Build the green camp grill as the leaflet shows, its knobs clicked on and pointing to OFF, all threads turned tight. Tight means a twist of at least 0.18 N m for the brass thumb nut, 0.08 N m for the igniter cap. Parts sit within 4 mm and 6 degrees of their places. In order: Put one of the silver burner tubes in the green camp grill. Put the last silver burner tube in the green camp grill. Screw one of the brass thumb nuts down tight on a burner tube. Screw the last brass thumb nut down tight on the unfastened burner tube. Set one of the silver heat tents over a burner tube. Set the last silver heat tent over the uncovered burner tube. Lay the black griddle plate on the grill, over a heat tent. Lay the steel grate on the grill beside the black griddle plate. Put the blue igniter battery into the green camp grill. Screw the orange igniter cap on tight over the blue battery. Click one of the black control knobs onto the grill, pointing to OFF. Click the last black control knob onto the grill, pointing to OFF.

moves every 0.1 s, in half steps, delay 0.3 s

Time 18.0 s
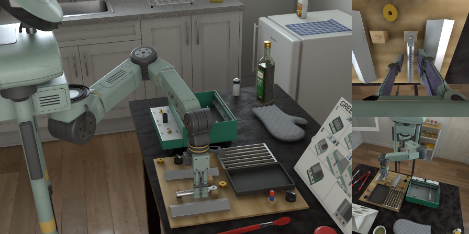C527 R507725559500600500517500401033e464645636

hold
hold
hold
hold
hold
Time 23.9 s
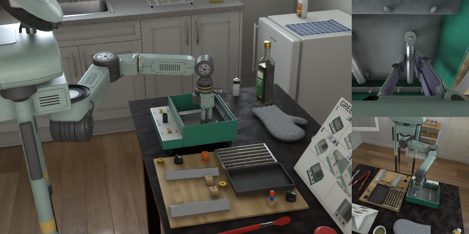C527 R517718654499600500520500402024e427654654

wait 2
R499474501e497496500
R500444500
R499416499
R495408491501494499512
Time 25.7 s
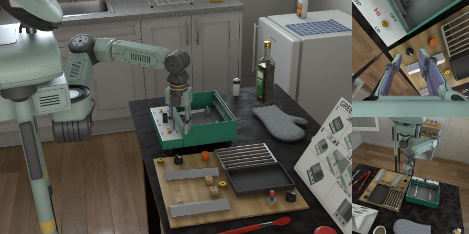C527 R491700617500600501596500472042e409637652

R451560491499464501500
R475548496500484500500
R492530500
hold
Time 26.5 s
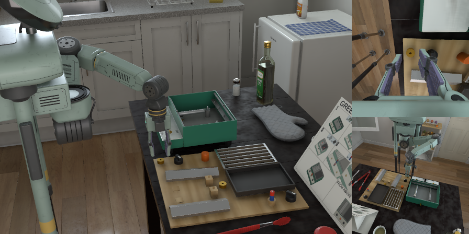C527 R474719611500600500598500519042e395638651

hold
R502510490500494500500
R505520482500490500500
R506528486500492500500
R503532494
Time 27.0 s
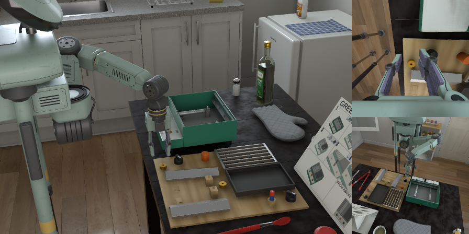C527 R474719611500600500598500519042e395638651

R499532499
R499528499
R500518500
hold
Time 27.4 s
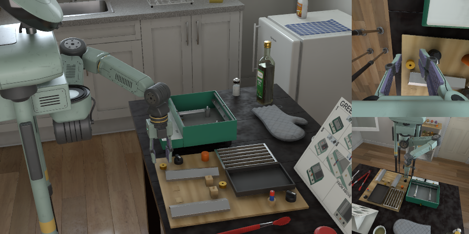C527 R475726609500600500597500524042e399640652

hold
R500498500500500500460
R500500500500500500460
R500500500500500500460
hold
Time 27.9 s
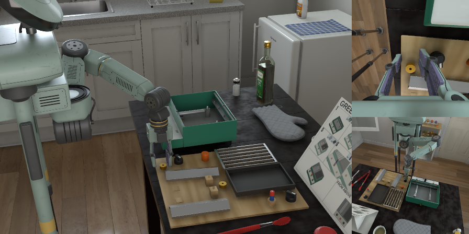C527 R475729609500600500597500524042e400642653

hold
hold
hold
hold
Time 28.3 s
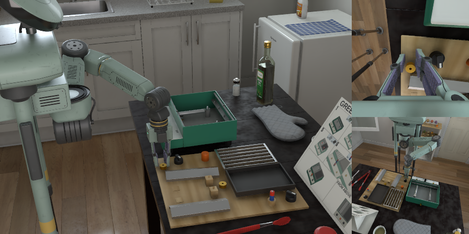C527 R475729609500600500597500524021e400642653

hold
hold
R500480500500496500540
R500460497500492500540
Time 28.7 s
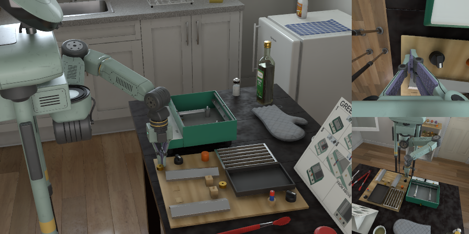C527 R475729609500600500597500524000e400642653

R499454490500490500540e493480493
R498464480499492501540e502486496
R499478470e514488498
R500492465500498500500e521490499
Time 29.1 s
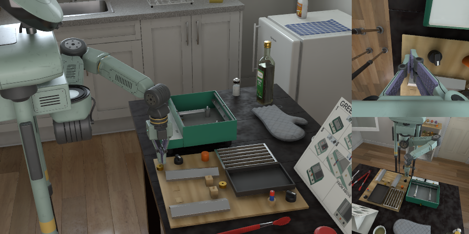C527 R475724609501600500596500527001e399639652

R499498476e516494499
Re506500500
hold
hold
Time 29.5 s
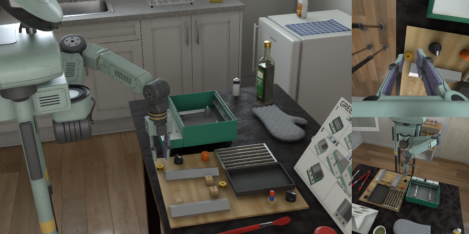C527 R475719603500600500595500530034e401637651

hold
hold
hold
R497510497500492500500
R496520496500484500500
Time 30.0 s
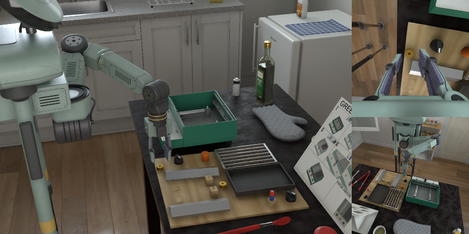C527 R475719602500600500595500531041e402637651

R497528497500488500500
R499532499
R500534500500498500500
R500530500
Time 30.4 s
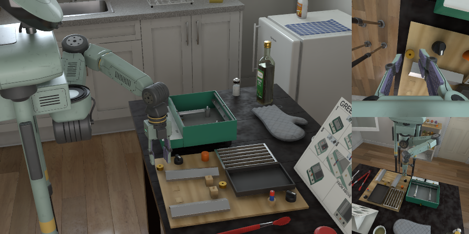C527 R474722601500600500593500537041e402637651

R500518500
hold
hold
R500498500500500500460
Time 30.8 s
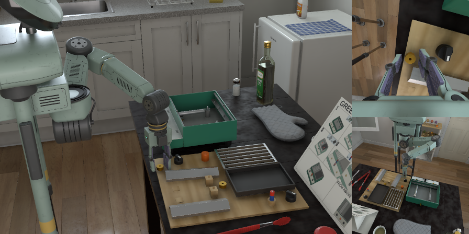C527 R474729601500600500592500538041e404640652

hold
R500500500
hold
hold
hold
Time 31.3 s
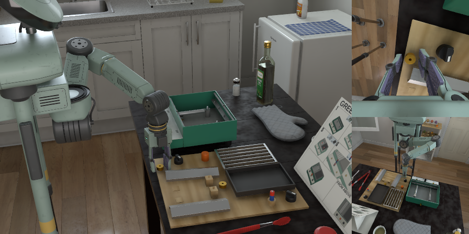C527 R474729601500600500592500538038e405640653

hold
hold
hold
hold
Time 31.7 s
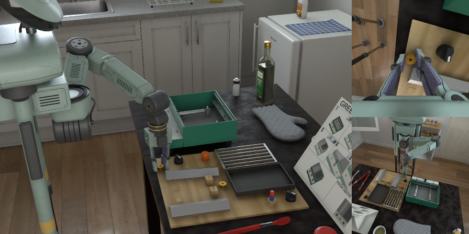C527 R474729601500600500592500538024e405640653

hold
hold
R500478500
R500452500
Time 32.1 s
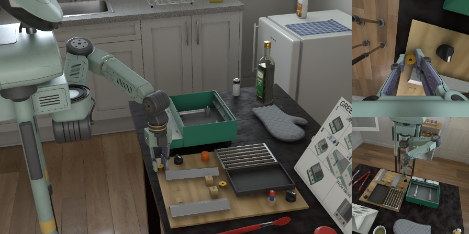C527 R474729601500600500592500538023e405640653

R504430507500498500500
R511418517500494500500e478494494
R526418539500484500500e484512501
R538424561499474501500e494504500
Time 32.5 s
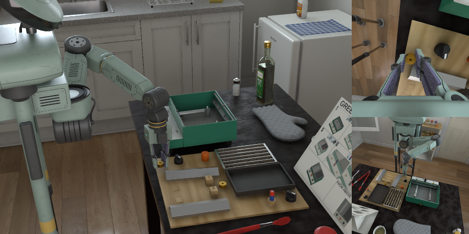C527 R474724601500600500592500538023e403637652

R546430572500468503500e504484496
R549438575501466501500
R550458582501464499500
R551482586501462499500
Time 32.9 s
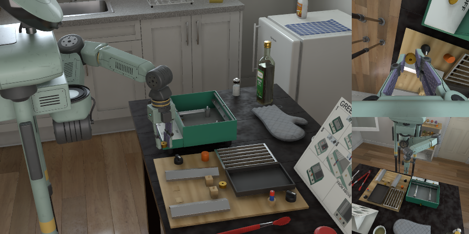C527 R479707609500600499587500548023e399636651

R552496591501462499500
R552500591501462499500
R550502591501462499500
R548502592501462499500
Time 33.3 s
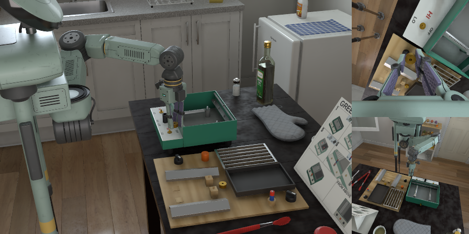C527 R490697626500600499572501569023e402633650

R547502591501462499500
R547502593503462500500e547516506
R545502595503462500500
R544502596501462499500
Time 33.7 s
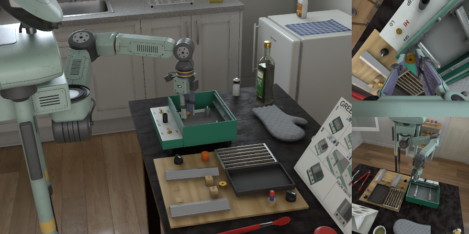C527 R501697645500600499550501586023e410633650

R545502600501462499500
R544502599503464500500
R542502598503464500500
R536506585503464500500
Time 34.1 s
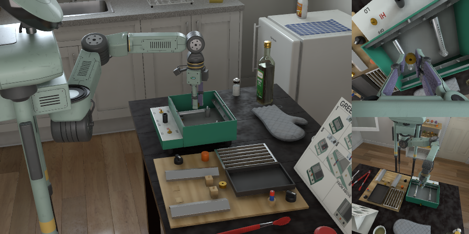C527 R511697665500600499524501597023e421636651

R529524569503468500500
R520542547503478500500
R511552526501488499500
R504550510
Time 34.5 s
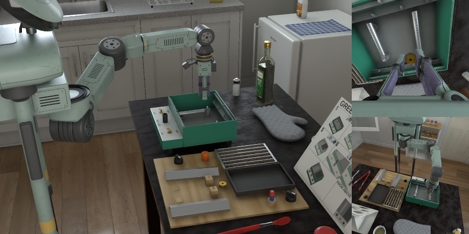C527 R519697684500600499497501600023e437641649

R501532501
hold
hold
hold
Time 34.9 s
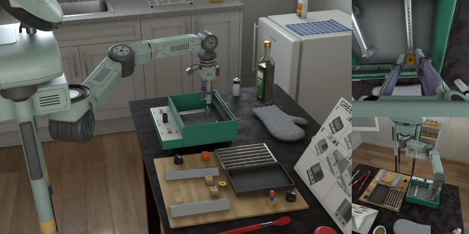C527 R522707691500600499486501599023e442647649

hold
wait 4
R499504501501494501500
R499508501501488501500
R500512500501490501500
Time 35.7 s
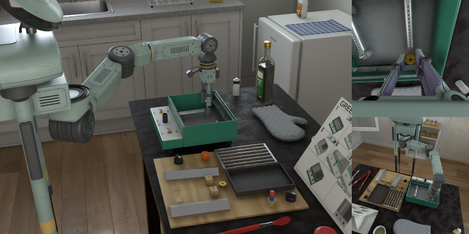C527 R522708691500600500487500599023e442648649

R500514500
R500516500
R500516500
R500510500
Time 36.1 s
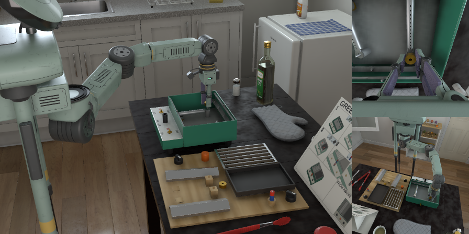C527 R522710691499600501481499598023e442648649

hold
hold
R499502501500506500500
R499502501500518500500
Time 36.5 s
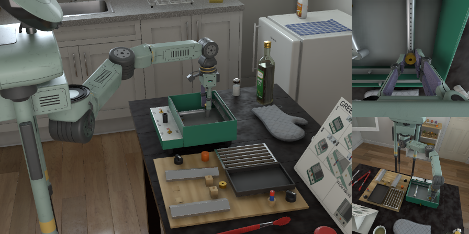C527 R522713691499600501481499598023e442649649

R499502501500554500500
R499502501500592500500
R497502503500610500500
R498502504500614500500
R498500504500612500500
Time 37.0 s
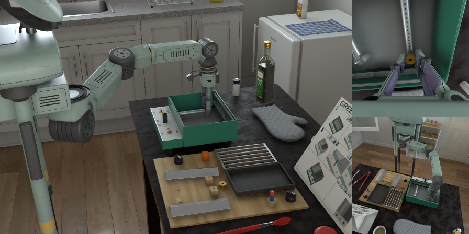C527 R522713691500600501499499600023e442650650

R500500506500614500500
R500500506501614499500
R500500506500614497500
R503500506501616499500
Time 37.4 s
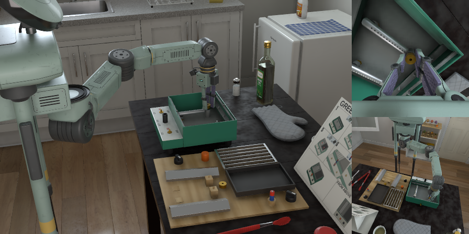C527 R522713691500600501572500569023e441651650

R503500506501614499500
R503500506501614499500
R503500506501612499500
R504500504500614497500
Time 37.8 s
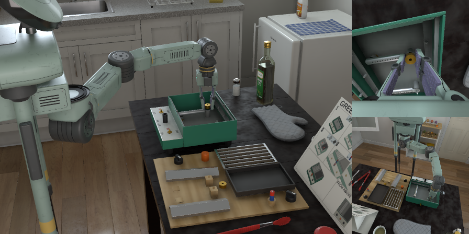C527 R522713691500600500600500492023e441653650

R504500504500614497500
R506500503500614497500
R506500503500614497500
R506500503500612497500
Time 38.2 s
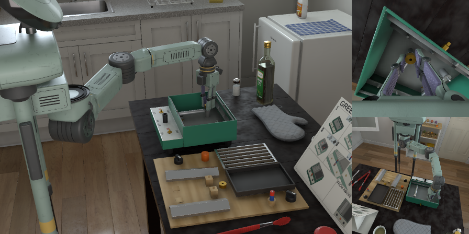C527 R522713691499600499561500421023e442654650

R504500502500616497500
R506500500500614497500
R504500499500614497500
R504500499500614497500
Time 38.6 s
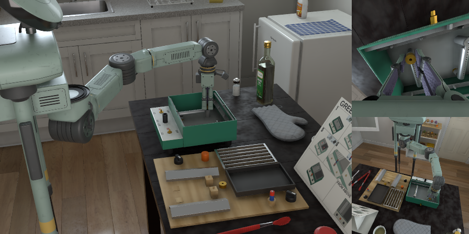C527 R522713691499600500483500401023e442655650

R504500499499614499500
R503500497499612499500
R501500499499616499500
R501500499499616499500
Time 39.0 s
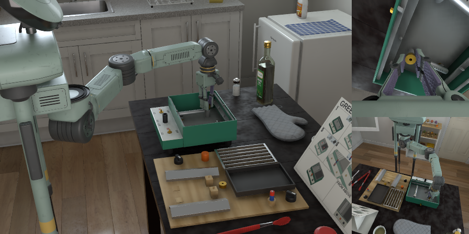C527 R522713691499600500415499448023e442656651

R500500497500614497500
R499500499500614497500
R499500499500604500500
R499500499500568500500
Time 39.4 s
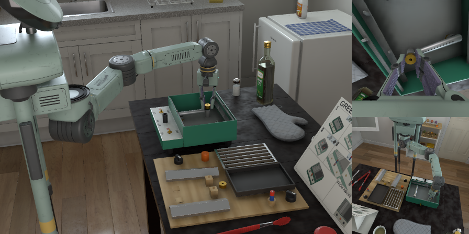C527 R522713691499600500404499528023e442657651

R499500499500528500500
hold
hold
R500500500500492500511
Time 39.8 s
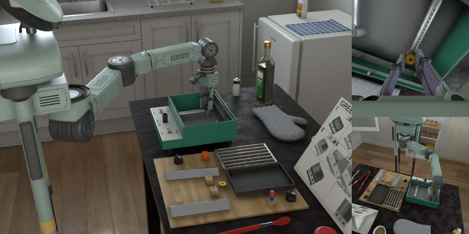C527 R522713691500600501444499583023e441657651

R500500500500480500500
R500500500500444500500
R499498501500408500500
R500498503499388501500
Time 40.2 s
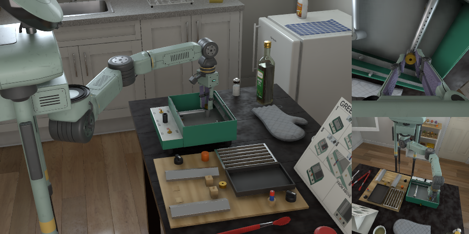C527 R522713691500600500445499584024e441657651

R500500503499386501500
R500500500500388500500
R500500500500388500500
R501500501500388500500
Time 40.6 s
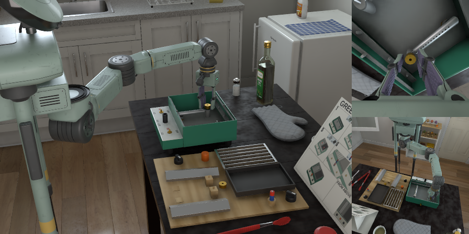C527 R522713691499600500408499539034e442657651

R501500501500388500500
R501500501500386500500
R500500500500386500500
R500500500500388500500
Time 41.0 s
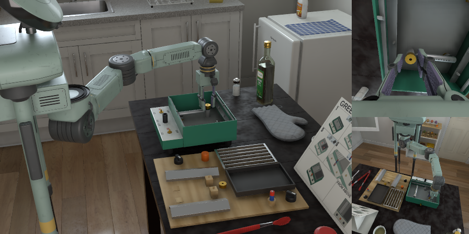C527 R522713691499600500408499460034e442656651

R500500500500386500500
R500500500500384500500
R500500500500388500500
R500500500500388500500
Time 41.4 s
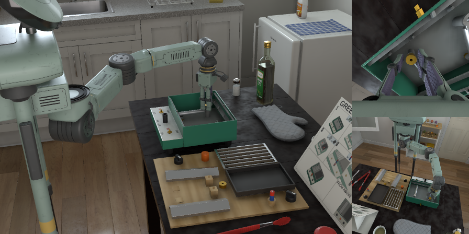C527 R523713691500600500468500405034e442655650

R500500500500388500500
R500500500500386500500
R501500501500388500500
R503502506500386500500
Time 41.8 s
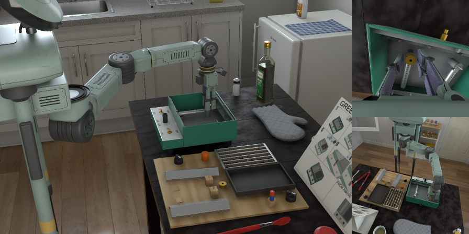C527 R523713691500600500550500413034e442654650

R503504503500386500500
R500506503500386500500
R500502500499386501500
R500498500499386501500
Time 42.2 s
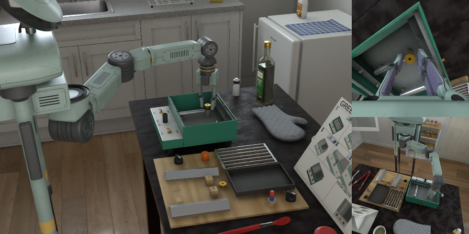C527 R523712691501600500598499478034e441652650

R500500500500386500500
R499502501500386500500
R500502500500388500500
R501500501500386500500
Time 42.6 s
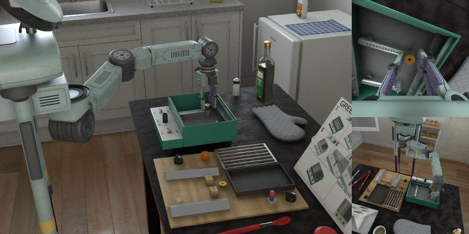C527 R523712691500600500582500558034e442651650

R501500499500394500466
R500500500500436500500
R500500500500494500500
R500500500500552500500
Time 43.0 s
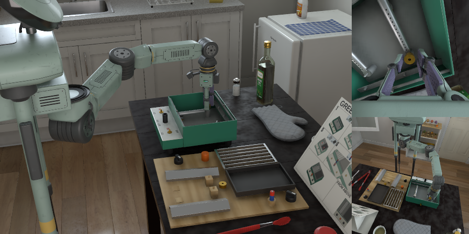C527 R522713691500600501512499599034e442649649

R499500501500592500500
R499500501500610500500
R500500503500614500500
R498500504500616500500
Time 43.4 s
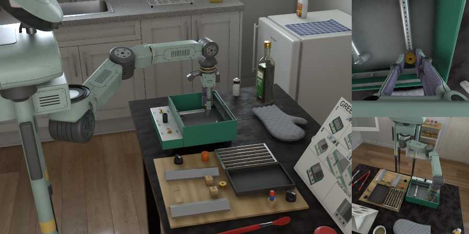C527 R523713691500600501500499600024e442649649

R498500504501616499500
R500500506501614499500
R500500506501614499500
R501500507501614499500
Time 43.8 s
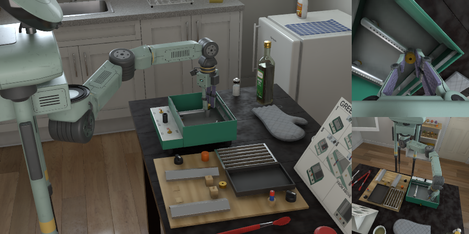C527 R522713691500600500574500568023e442651650

R501500507500614497500
R503500506500616497500
R503500506502616496500
R503500506502614496500
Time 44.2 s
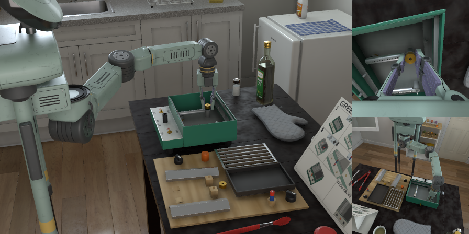C527 R522713691499600500600501492023e442652650

R505500506502614496500
R505500506502614496500
R506500503502616496500
R506500503500614497500
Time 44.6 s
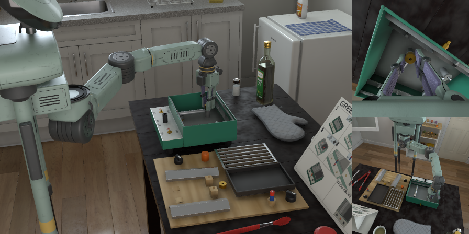C527 R522713691499600499560500420023e442654650

R506500503500614497500
R506500503500616497500
R504500502500616497500
R506500500500614497500
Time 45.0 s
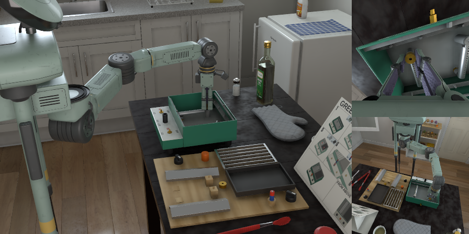C527 R522713691499600500482499402023e442655651

R506500500499616499500
R504500499499614499500
R503500500499616499500
R503500500499616499500
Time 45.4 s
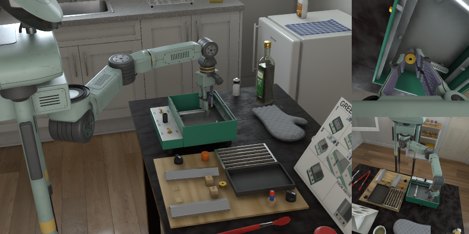C527 R522713691499600500414499448023e442656651

R501500499500614497500
R501500499500614497500
R500500500500604500500
R500500500500566500500
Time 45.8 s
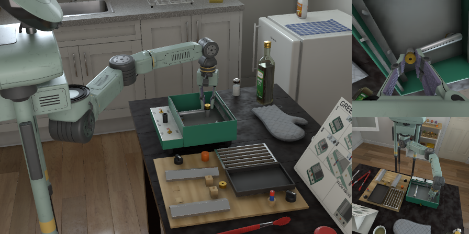C527 R522713691499600500404499529023e443657650

hold
R499500501500504500500
hold
R499500501500498500511
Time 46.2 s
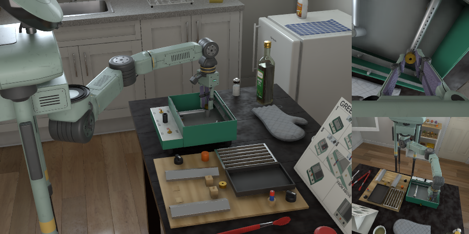C527 R523713691499600500445499584023e442657651

R499500501500494500500
R499500501500482500500
R500500500500446500500
R501500499500408500500
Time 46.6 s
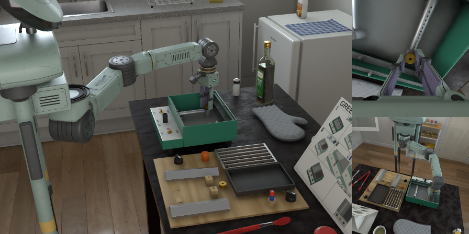C527 R522713691499600500446499584025e442657651

R501500499500392500500
R501500499499386499500
R500500500499388499500
R500500500500386500500
